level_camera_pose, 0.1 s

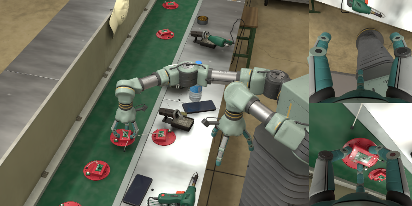R -99 1338 1447, -1 100 -2, -7 -2 -100, 49, tips 0 -32 146, 28 15 146, -29 16 146. L 281 1093 1114, 0 100 0, -50 0 86, 142, tips 0 82 147, 71 -41 147, -71 -41 147. Camera 1402, 1 63 78, 100 -2 0
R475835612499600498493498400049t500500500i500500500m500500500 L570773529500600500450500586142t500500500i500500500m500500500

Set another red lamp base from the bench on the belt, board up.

R471842612498600497482497402034t500511497i486494496m515492494
